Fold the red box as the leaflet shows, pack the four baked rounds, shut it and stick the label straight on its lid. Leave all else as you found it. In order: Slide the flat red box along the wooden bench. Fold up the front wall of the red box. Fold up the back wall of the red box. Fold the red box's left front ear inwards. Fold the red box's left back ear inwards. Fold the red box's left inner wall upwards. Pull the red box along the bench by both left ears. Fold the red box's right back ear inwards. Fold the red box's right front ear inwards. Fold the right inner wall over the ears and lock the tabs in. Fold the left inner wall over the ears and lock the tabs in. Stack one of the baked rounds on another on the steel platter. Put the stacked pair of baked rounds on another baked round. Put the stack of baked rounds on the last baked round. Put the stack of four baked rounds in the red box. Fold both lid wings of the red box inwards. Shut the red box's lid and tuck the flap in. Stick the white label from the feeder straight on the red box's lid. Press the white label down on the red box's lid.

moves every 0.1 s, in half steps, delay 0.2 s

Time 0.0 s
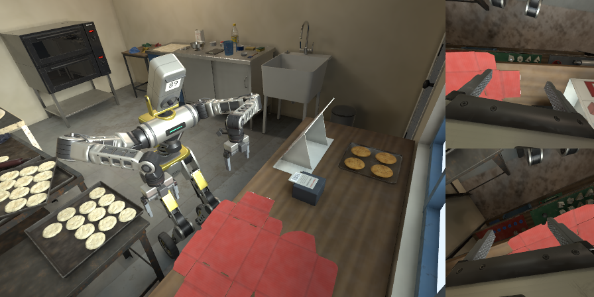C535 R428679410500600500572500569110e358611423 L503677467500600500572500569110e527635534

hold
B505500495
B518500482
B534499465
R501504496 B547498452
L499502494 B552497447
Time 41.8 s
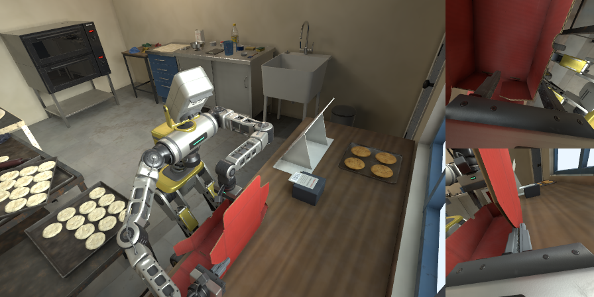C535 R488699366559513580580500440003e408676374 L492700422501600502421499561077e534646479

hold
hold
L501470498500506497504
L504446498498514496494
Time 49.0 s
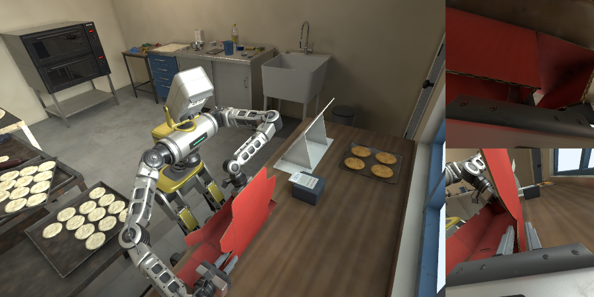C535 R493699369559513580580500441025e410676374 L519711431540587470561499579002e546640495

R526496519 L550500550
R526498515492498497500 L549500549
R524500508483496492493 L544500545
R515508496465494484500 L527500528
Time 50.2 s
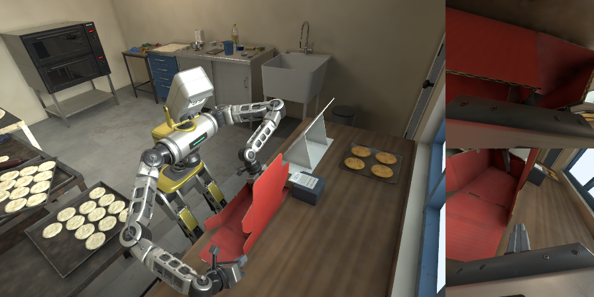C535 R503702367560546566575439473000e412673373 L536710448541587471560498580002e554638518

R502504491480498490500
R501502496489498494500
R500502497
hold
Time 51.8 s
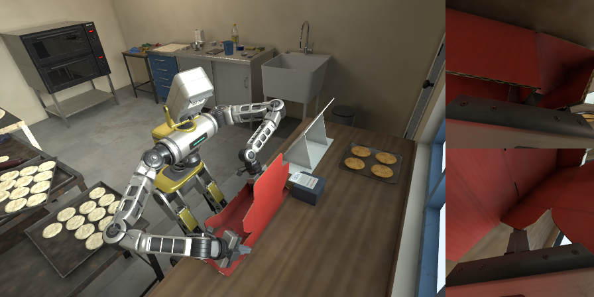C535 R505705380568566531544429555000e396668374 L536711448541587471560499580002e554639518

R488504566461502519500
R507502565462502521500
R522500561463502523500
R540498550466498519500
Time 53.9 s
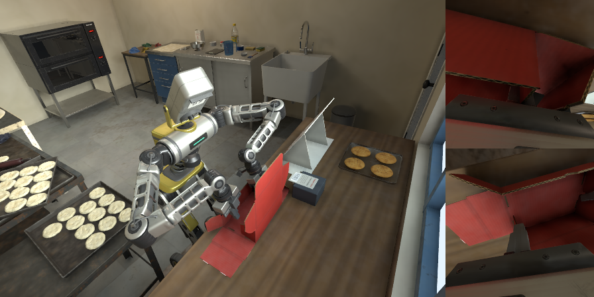C535 R495693406527596505556480581000e420662370 L536711448541587471560499580002e554639518

R403530540525500524500e429498505
R431556526517500518500
R464566498507498510500
R492560471498498503500
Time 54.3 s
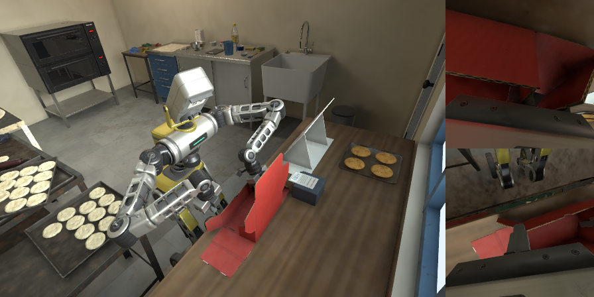C535 R473693414509596525560475576000e406661370 L536711448541587471560498580002e554639518

R514534451491500498500
R530512440485500496500
R548500446482500494500
R560498460483500492500
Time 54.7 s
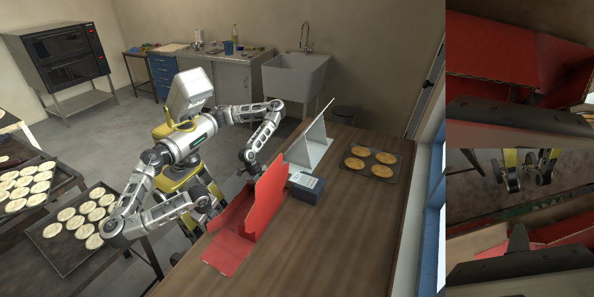C535 R470705409505597526560477576000e400663372 L536711448541586471560498580002e554639518

R568498483488500493500
R571500505494500495500
R568500526498500496500
R559500541
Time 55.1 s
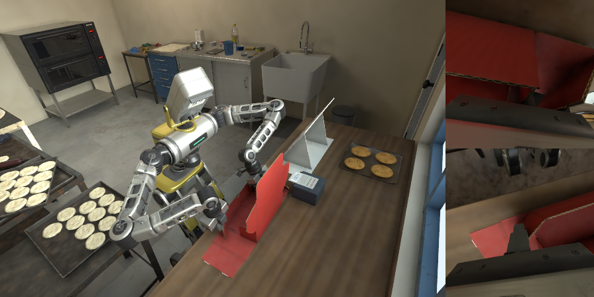C535 R482705401509598515559482579000e409665371 L536711448541587471559498580002e554639518

R541500555
R524500565
R503500567
R489500559
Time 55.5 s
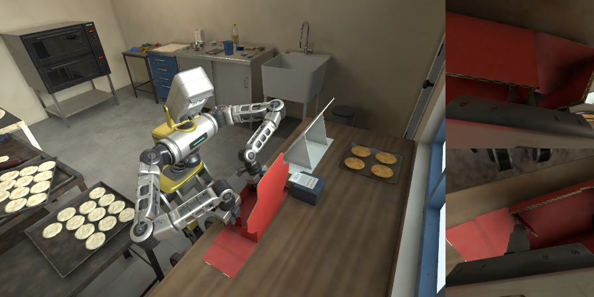C535 R495705411511598514559483579000e427668372 L536711448541587471560498580002e554639518

R488500536
R496496509
R508470473
R513440442501500498500
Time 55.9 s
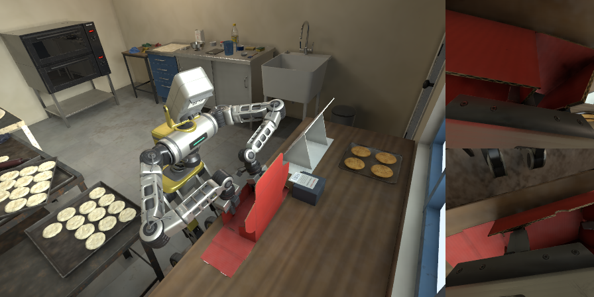C535 R494704420511598513559482579000e430669373 L535711448541587471560499580002e554639518

R500426423505500496500
R481430416509502494500
R464460408516508492500
R453494403523512490500
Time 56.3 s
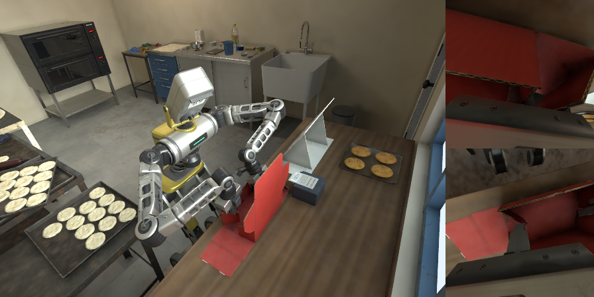C535 R494692408513598516559479578000e423662371 L536711448541587471560499580002e554639518

R446520402527514490500
R444530404528514489500e393490513
R443532405528516489500
R443530405526516489500
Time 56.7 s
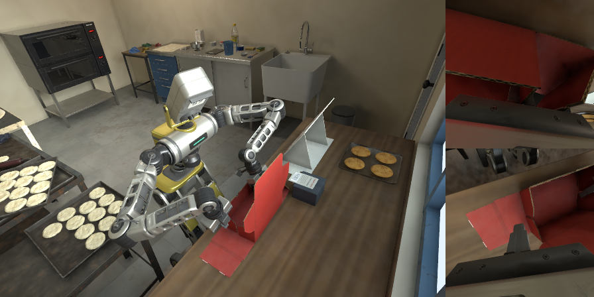C535 R484691388522592531563462568000e400661371 L536711448541587471560499580002e554639518

R451528416523514490500
R458524429520512490500
R471518448515508494500
R481512466510504497500
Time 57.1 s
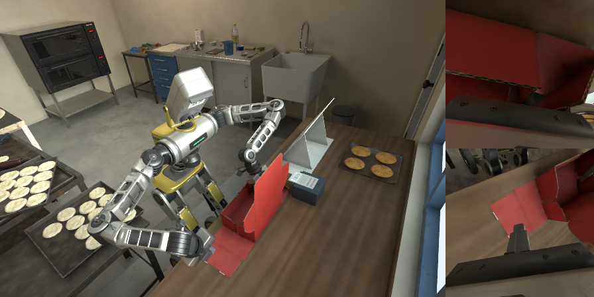C535 R473697370533584544565446553000e390660374 L536711448541587471560499580002e554639518

R492506484
hold
R500500500500502500500
hold
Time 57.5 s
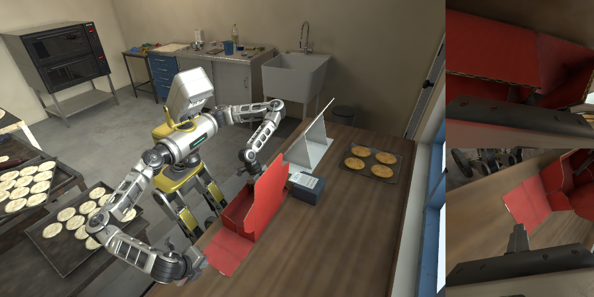C535 R469700362537579549565440546000e388660375 L536711448541587471560499580002e554639518

hold
R504532498503498500500 L500502503496500505500
R507562498506496499500 L502500504488500509500
R512566507 L502500501488500509500
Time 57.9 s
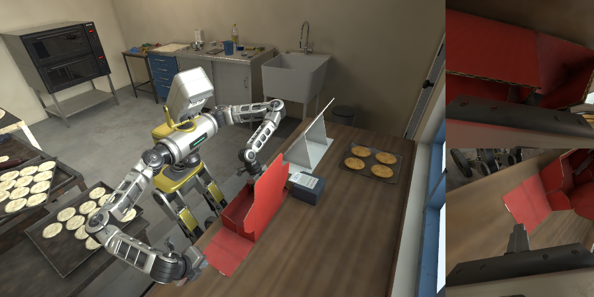C535 R469700362538578549566440546000e388661375 L536711448540587471560499580002e554639519

R517550520
R525528534 L500500500
R532506544498500499500
R533480547495500496500 L500500500503500500500
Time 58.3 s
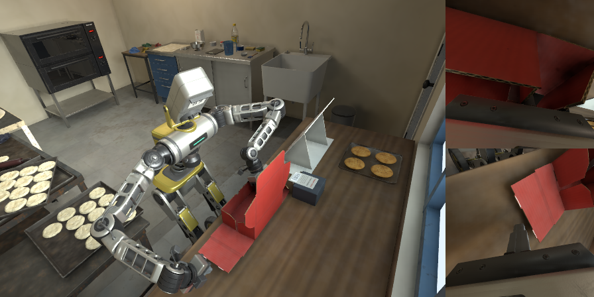C535 R472713365537577552565439545000e391665375 L536711448537586466560506580002e555640523

R533458547490498493500 L498500496504500498500
R532440541484498491500 L495500494504502498500
R529428539480498490500 L496500495505502496500
R529426542476496495500 L496500495504500498500
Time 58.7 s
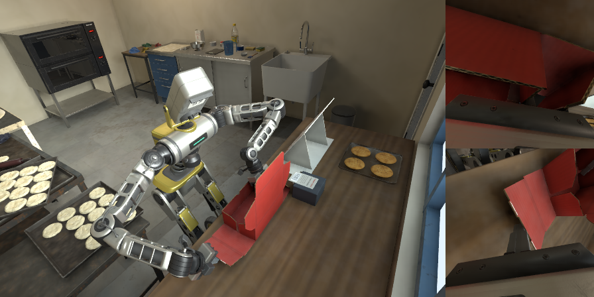C535 R478707374539579548562439549000e390663375 L536711449539587469560502580003e554639521

R533432547474496501500 L498500496504500498500
R538442553472494511500 L498502499
R540452557470494520500e591496478 L498502499
R541462558468492526500e617486480
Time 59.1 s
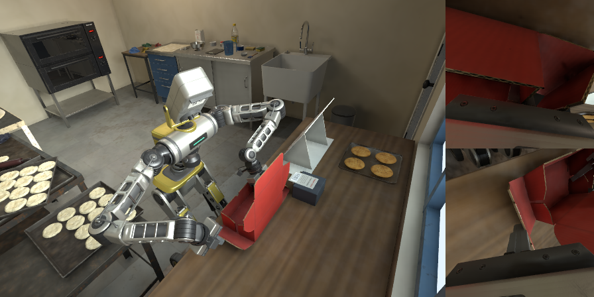C535 R485692383540586533560449561000e396661372 L536711448540587470561499580002e554639519

R543470557469488532500
R541480555471486536500
R539490554474486535510e630458512
R534508548478488526509e594448515
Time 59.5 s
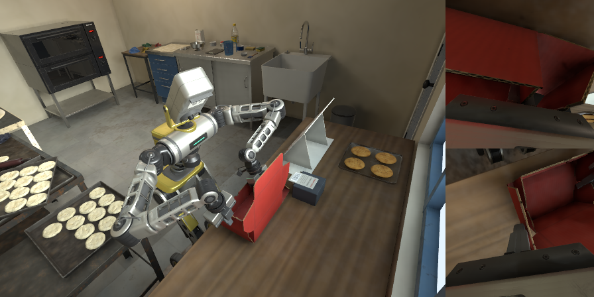C535 R494684395518597514563477575000e423657370 L535711448540587470560499580002e554639519

R529524539480492513535e559458511
R516538522486496499500e519484504
R507540510490496490529e493508500
R499526502494498491500
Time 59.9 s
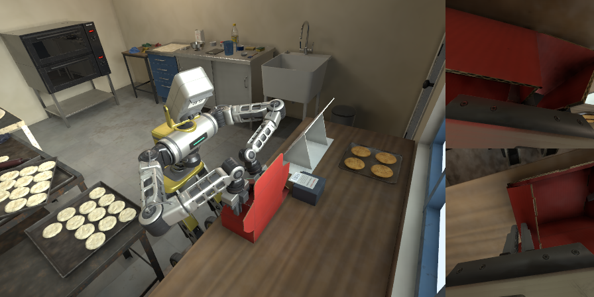C535 R500687404502600498559500581033e437649373 L536711448540587470560499580002e554639519

R498516499496500495510
R500528493493500492500
R503546490489500484500
R504554485486500479500
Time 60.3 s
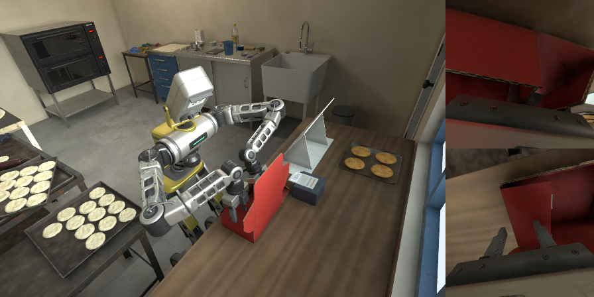C535 R501691405507600494558500581057e436651372 L536711448540587470560499580002e554639519

R504552485484500478497 L500502500504500498500
R506548485484500478500
R508548483484502481500
R506544485488500483500
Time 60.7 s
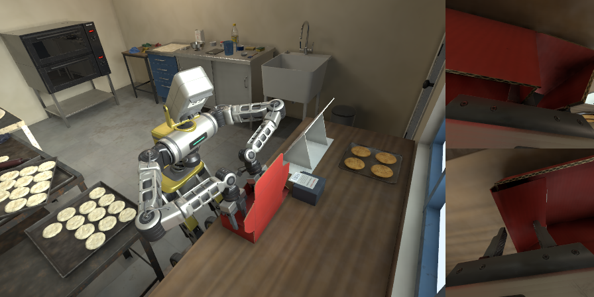C535 R501702402523596483558500581054e429657371 L536711448541587471560499580002e554639518

R506540489491500486500
R503526492
hold
hold
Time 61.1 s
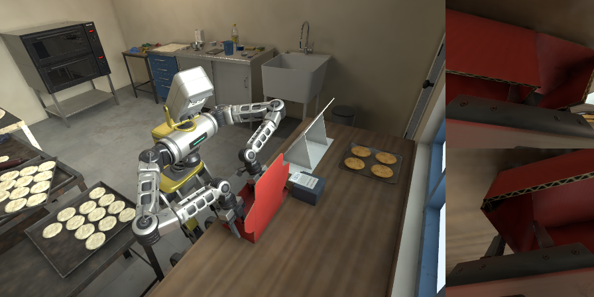C535 R503711400534591476558500581054e425662371 L535711448541587471560499580002e554639518

hold
R501500498498500499460
R501500498498500499460
R498500499499500502466
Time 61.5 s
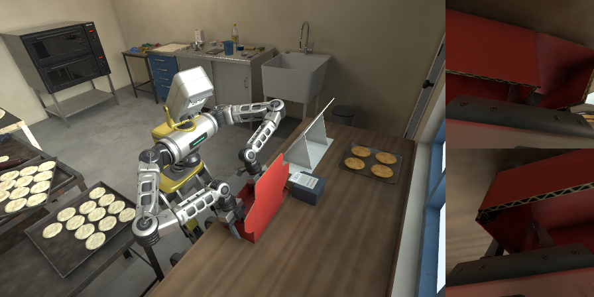C535 R503712399534591476558500581054e425662371 L536711448541587471560499580002e554639518

R498500496499500502500
R498500499
R498496499
R500494503
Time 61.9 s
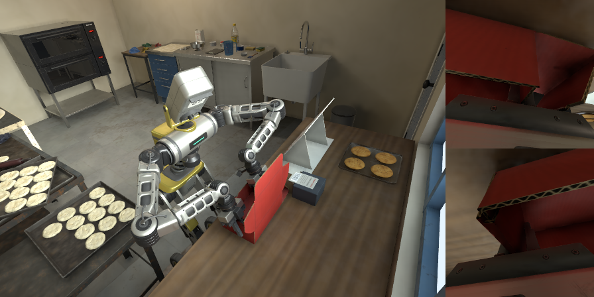C535 R503711399535591476559499581015e424661371 L535711448541587471560499580002e554639518

hold
R502504501
R502522501
R502532501
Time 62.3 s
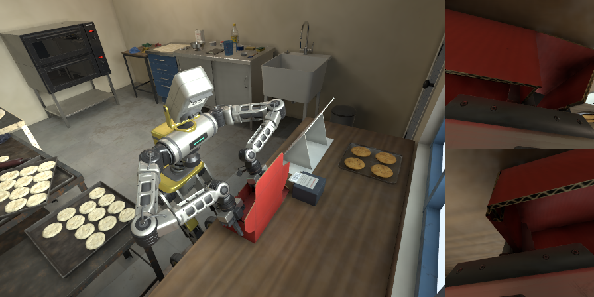C535 R502711399534591475559500581009e425661371 L536711448540587471560499580002e554639518

R499540502
R499538502
R499538502500500503504
R500538500500500500510 L501502498
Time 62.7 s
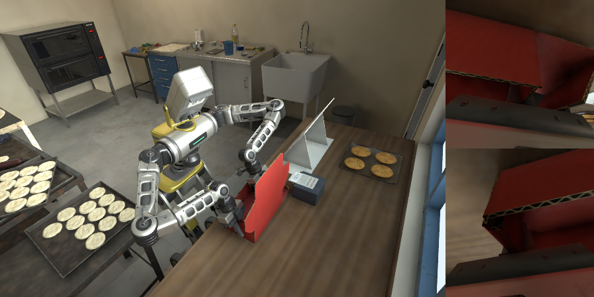C535 R503713399535590475558500581010e425662371 L535711448541587471560499580002e554639518

R500536500500500500503
hold
hold
hold
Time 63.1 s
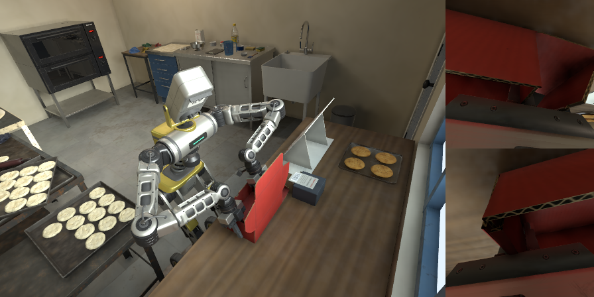C535 R502714399533591477558500581013e425662371 L535711448540587471560499580002e554639518

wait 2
R501520498
R501508498495500496487 L501500498503500500511
R502506497
hold
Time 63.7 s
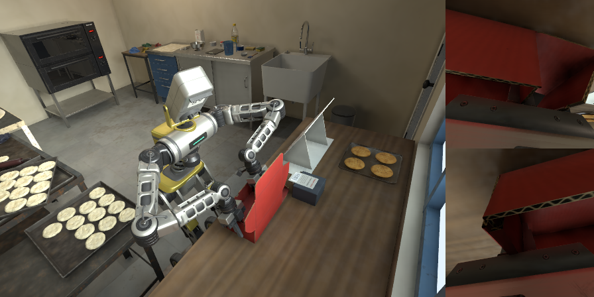C535 R502714399533592477558500581012e425662371 L535711448540587471560499580002e554639518

hold
L501496498
L501472498
L501446498500500500503
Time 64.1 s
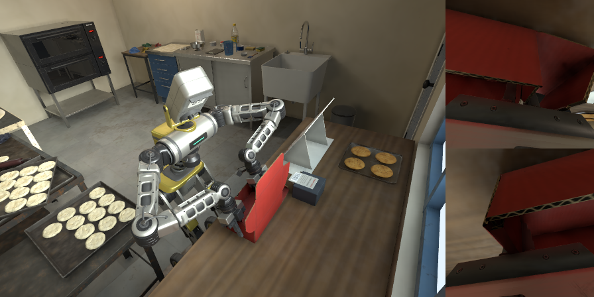C535 R502713399532592477558500581009e425662371 L535711448541587472560498580013e554638518

L500428500500500503500
L498418503501500506508
L495410506500500510500
L494404511500502517526
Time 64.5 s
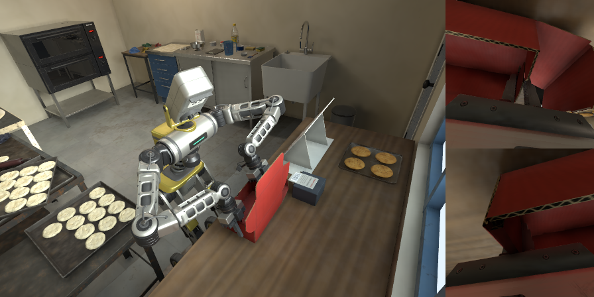C535 R502713399533592476558500582009e425662371 L535699448540587472560498580025e553631522

L500410517495506524500
L506424525488510529533
L513452530482512531500e498518603
L516478529476514532528
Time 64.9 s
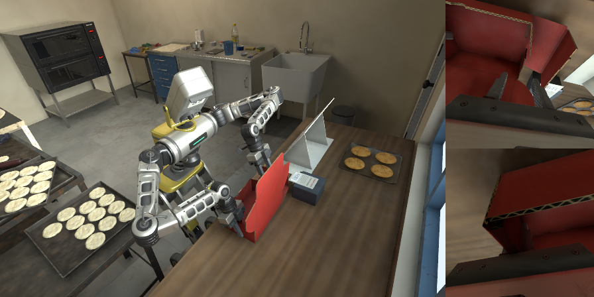C535 R502713399533592477558500582009e425662371 L535679451526591468562509578064e552626536

L512506524474514531500
L507524518475512526500
L502526511481508518500
L501518506488506513500
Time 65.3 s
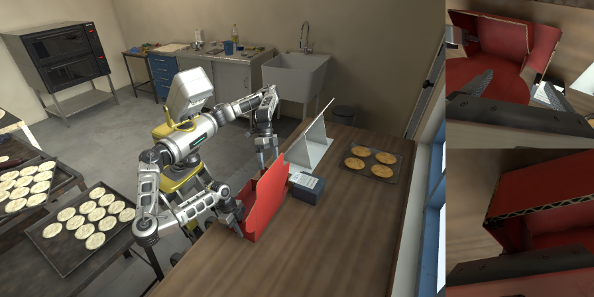C535 R502713399533592477558500582009e425662371 L537676457501587451564536567107e551636556

hold
L502504501
hold
hold
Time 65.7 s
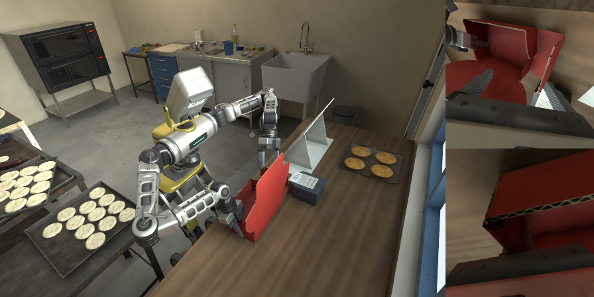C535 R502713399533592477558500582009e425662371 L537679459493583445564547562107e550640560

L506534509495502506500
L511566518490504513500
L511580518489504514500
L504576508490504513500
L493566492492504511500
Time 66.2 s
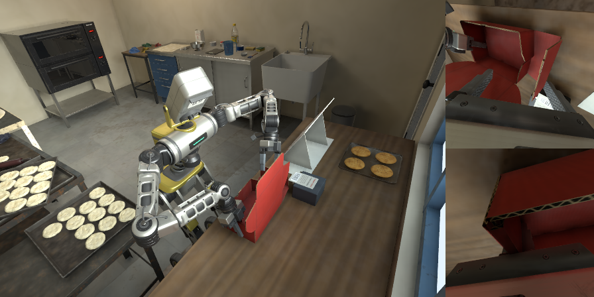C535 R502713399533592477558500582009e425662371 L538686461488581442562552559107e549644564

L486552479493502510500
L478522469e515502474
L475492466499500504500
L467472458500502507500
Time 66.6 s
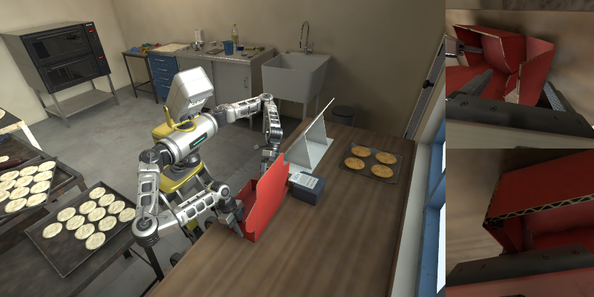C535 R502714399532592476558501581009e425662371 L538700459480576438559560554109e549650565

L468470456501502508500
L476468462501502508500
L479474464504500508479
L487488470507500508500
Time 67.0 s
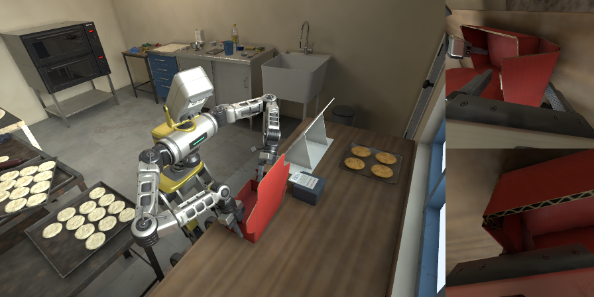C535 R502713399533592476557501582009e425662371 L532695452477576439557561555108e552647556

L494502481509500504468
L502514497510498500500
L510520507508498499490
L510520507506498499490
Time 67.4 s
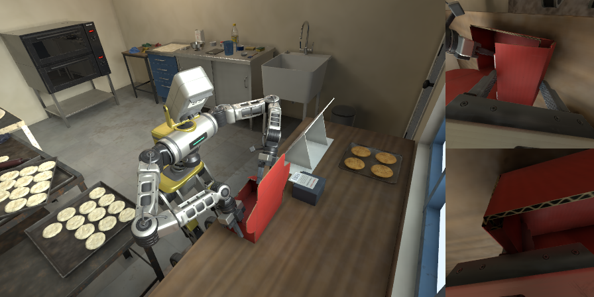C535 R502714399532592476558501581009e425662371 L530693447475579444555559559086e554646549

L504518501507498498490
L502518494518496486490e506476462
L502520491531492476490e507460430
L504520491537490470490e503454412
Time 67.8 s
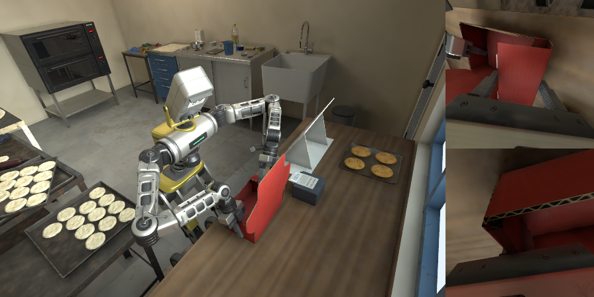C535 R502714399532592476558501581009e425662371 L532695449480584450557552564081e555643546

L506516495538490469490
L508512496534490471490
L510506497529492474490
L508502499522492481490
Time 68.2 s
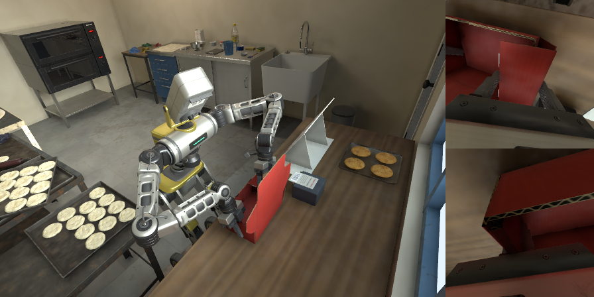C535 R502714399532592476559501581009e425662371 L532698448503597475561518577077e554633527

L508500499514492485500
hold
hold
hold
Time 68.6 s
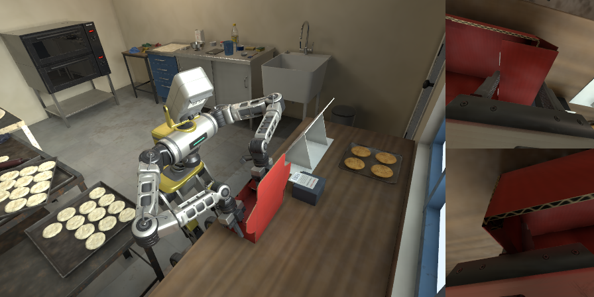C535 R503713399533591476558500581009e425662371 L532699448515598488560501580077e552631519

L497508488501496498505
L488516476497496500510
L485508476487500508505
L487496488477504518504
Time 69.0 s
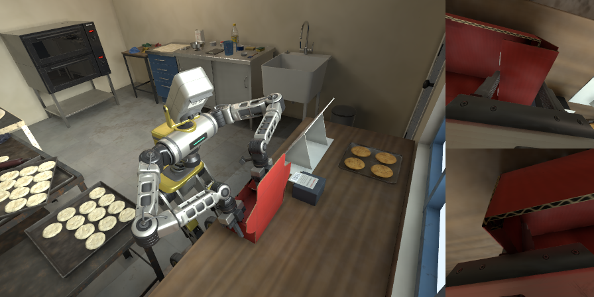C535 R503713399533591476558500581009e425662371 L531700446515598488560500580087e552631516

L489488494472506524500
L492484497471506526506
L493482500469506524500
L494480501469506524506
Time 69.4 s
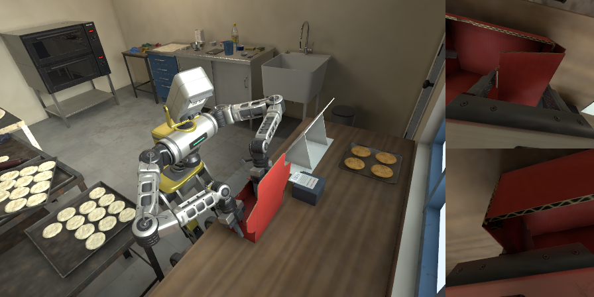C535 R503713399533591476558500581009e425662371 L529699443502596472560521577098e555636527

L496478502470508523500
L496478505470508523500e497524565
L500480507471506526500
L504482508471506526503
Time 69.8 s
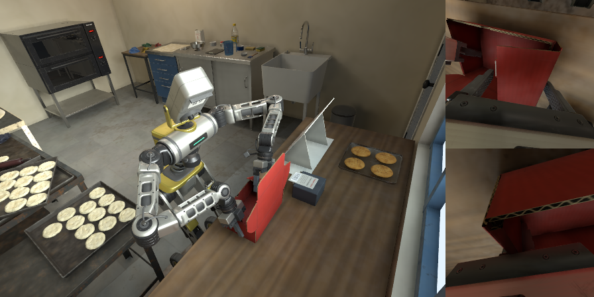C535 R503713399533591476558500582009e425662371 L528695444484586452558548566104e555643542

L504484508474506521500
L504486505478504516500
L502490504483502512500
L503494502490502510500
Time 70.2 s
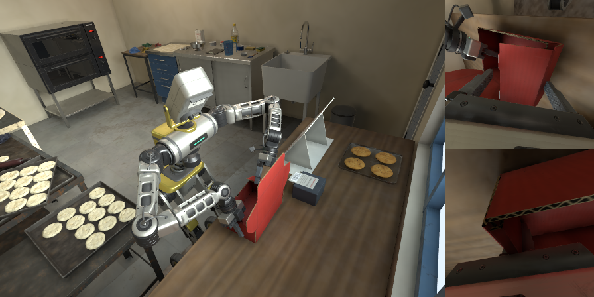C535 R503713399533591476558500582009e425662371 L528691446468571437551569552108e553649553

hold
hold
L500500500
hold
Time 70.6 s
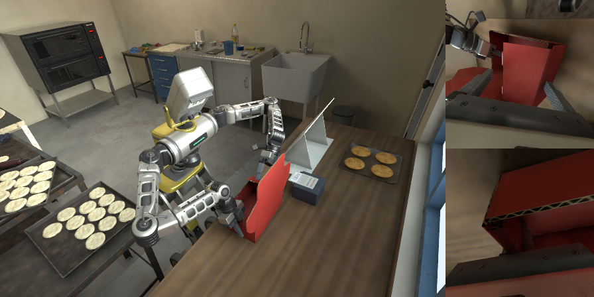C535 R503713399533591476558500581009e425662371 L529689446464565433547575547108e553651555

hold
hold
L505510504500500500473
L510520510500500500460
L513526512500500500460
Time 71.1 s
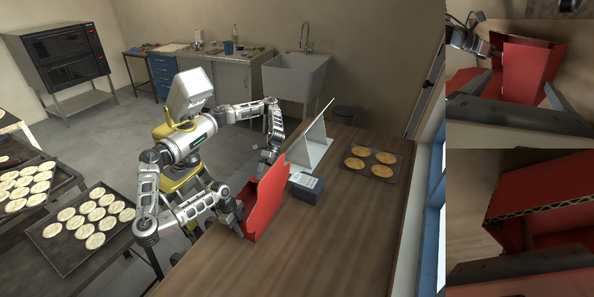C535 R503713399533591476558500581009e425662371 L529690447464565433547575547106e552651555

L512524511502500497476
L508518506508500493500
L502510501514498491500
L498508496527494480500
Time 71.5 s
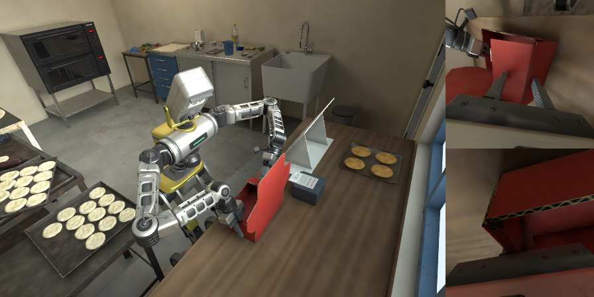C535 R503713399533591476558500582009e425662371 L532695449465567435549572549052e552652557

L499510494539492471500e517448438
L500510493542492467500
L502512494543492465503
L505514496542490464500
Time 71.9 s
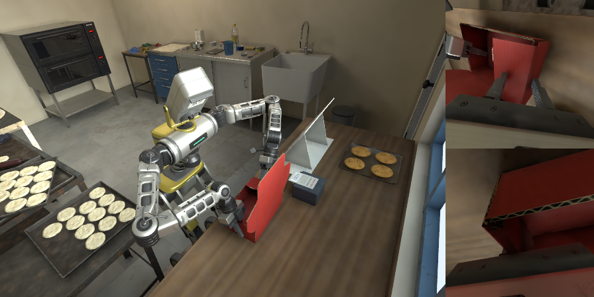C535 R503713399533591476558500581009e425662371 L531696448479584449556552564052e554646549

L508516499537488463500
L510522500533490462500
L513526500526490462500
L517536500509494467500
